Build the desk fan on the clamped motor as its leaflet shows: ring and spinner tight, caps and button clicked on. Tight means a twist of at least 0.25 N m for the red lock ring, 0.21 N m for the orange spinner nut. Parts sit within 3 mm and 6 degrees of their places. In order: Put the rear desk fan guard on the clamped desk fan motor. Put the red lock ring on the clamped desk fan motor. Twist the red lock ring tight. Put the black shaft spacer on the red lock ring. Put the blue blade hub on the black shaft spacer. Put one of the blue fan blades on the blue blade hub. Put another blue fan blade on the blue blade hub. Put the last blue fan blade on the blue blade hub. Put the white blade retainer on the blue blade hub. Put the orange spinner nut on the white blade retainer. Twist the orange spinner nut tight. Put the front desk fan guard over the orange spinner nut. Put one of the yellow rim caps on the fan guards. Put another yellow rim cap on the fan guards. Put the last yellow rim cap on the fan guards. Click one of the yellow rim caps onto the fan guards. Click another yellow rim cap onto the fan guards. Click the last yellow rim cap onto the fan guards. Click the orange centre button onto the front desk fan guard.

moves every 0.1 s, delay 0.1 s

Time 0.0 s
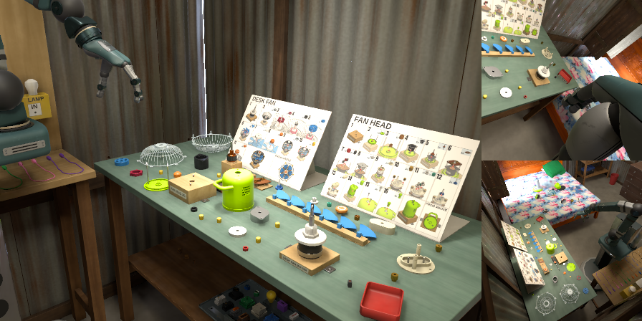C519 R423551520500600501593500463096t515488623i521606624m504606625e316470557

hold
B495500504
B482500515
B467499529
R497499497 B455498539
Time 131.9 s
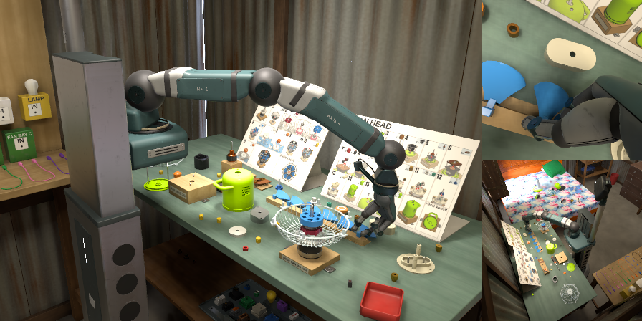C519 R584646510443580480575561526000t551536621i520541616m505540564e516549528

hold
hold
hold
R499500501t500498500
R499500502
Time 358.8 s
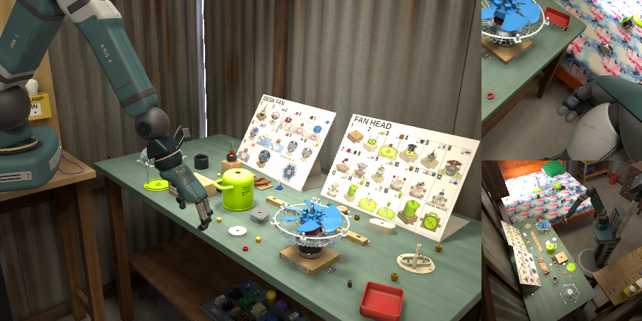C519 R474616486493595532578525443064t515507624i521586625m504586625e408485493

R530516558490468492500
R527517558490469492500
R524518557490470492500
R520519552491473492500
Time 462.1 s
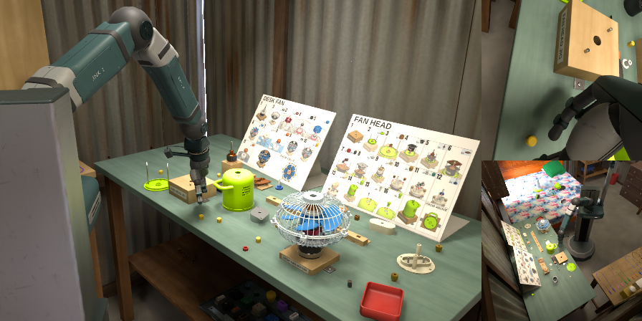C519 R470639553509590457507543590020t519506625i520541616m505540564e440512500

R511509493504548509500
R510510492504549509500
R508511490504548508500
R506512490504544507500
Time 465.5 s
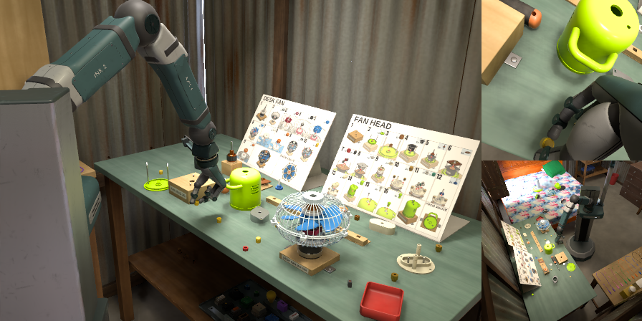C519 R470633547455589488578545542009t519517625i521542617m505540564e441502492

R499456500
R500469500
R500483500
R500494501
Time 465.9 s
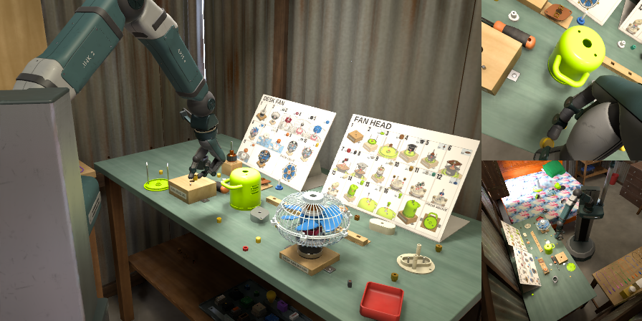C519 R470616546455588488578546542009t519517625i521542617m505540564e437494486

R500498501
hold
hold
hold
B506500495
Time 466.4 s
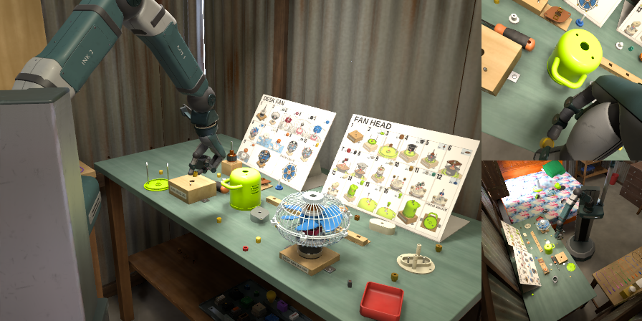C519 R470615546455588488578546542009t519517625i521542617m505540564e437494486

B518500486
B530499475
B541499466
R501501500 B551498459
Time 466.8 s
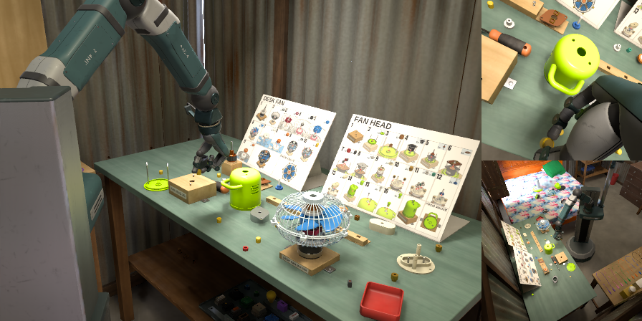C519 R476615552454588490580546538009t519517625i521542617m505540564e440494495

B558498454
R501501501 B562497450
B563497449
B562497451
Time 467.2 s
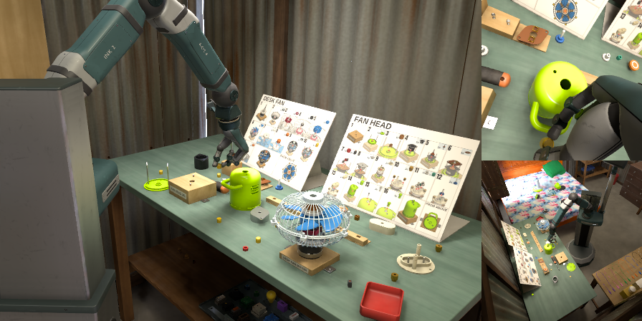C519 R492615566453588497585546526009t519517625i521542617m505540564e449494515

B560497453
B554498458
B547498465
B536499472
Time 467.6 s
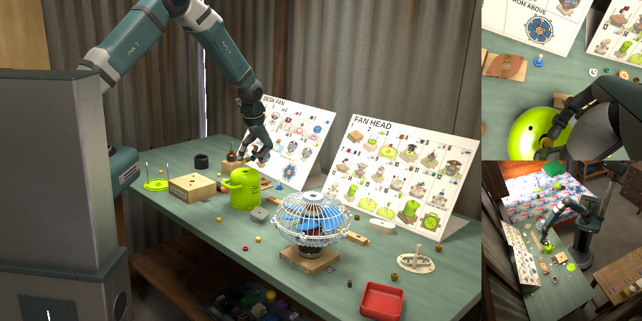C519 R510615578453588503588546514009t519517625i521542617m505540564e460494533

B524499481
R499499499 B512499491
hold
R499499500
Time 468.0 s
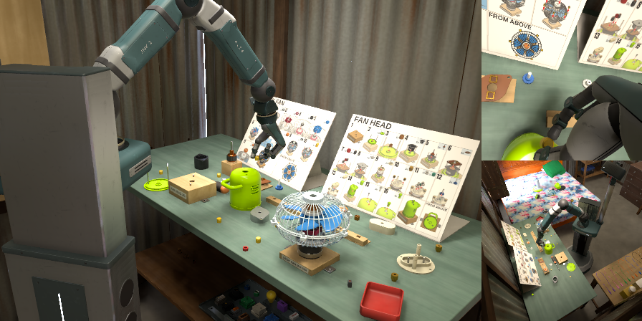C519 R517615581453588505588546510009t519517625i521542617m505540564e463494537

hold
hold
R500500500
hold
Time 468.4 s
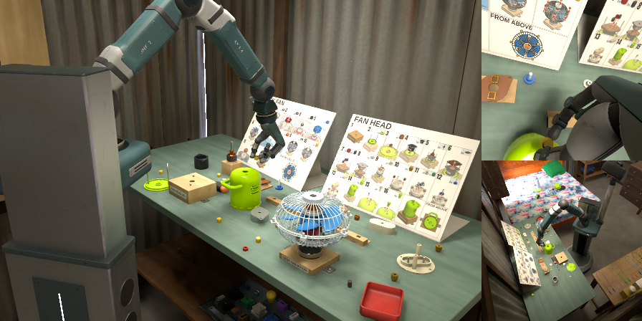C519 R517615581453588505588546510009t519517625i521542617m505540564e463494537

hold
hold
R500495500 B500500500
R501487499
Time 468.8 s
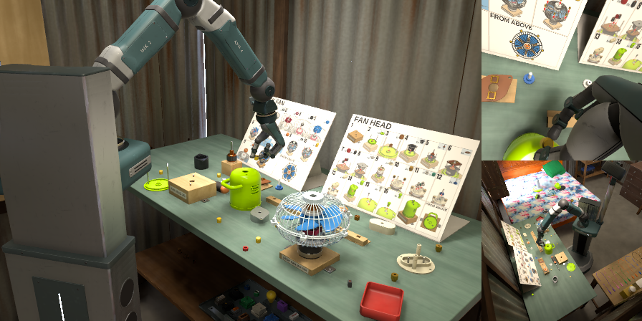C519 R516615581453588505588546510009t519517625i521542617m505540564e463493537

R503471496500499499500
R506458491
R512453481500501499500
R519455471500504499500
